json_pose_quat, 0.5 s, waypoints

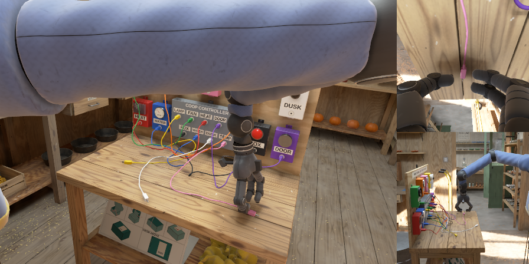R 679 -483 34, 1 -26 -96, 100 3 0, 34, tips 0 -29 158, 15 28 160, -15 27 160. Base. Camera -8 -683 542, 80 48 -37, 54 -84 8
{"arm": {"position": [0.679, -0.483, 0.034], "rotation": [0.096, 0.689, 0.712, -0.092], "gripper": 0.034, "thumb": [0.000, -0.029, 0.158], "index": [0.015, 0.028, 0.160], "middle": [-0.015, 0.027, 0.160]}, "base": [0.000, 0.000, 0.000]}

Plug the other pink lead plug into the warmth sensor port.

{"arm": {"position": [0.679, -0.483, 0.024], "rotation": [0.099, 0.698, 0.703, -0.092], "gripper": 0.033, "thumb": [0.000, -0.028, 0.158], "index": [0.015, 0.026, 0.160], "middle": [-0.015, 0.026, 0.160]}}
